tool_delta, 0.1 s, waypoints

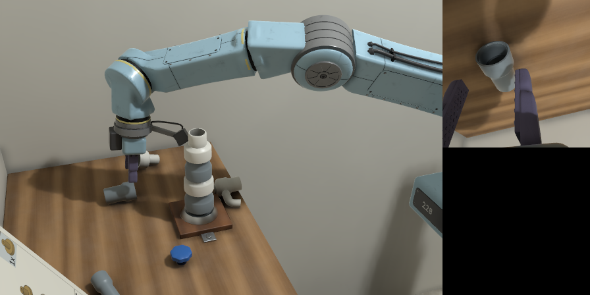R -171 554 806, -8 99 -13, 27 -11 -96, 49. Base. Camera 625, 0 52 85, 100 0 0

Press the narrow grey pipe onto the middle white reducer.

R499499506500500500500 B500499500
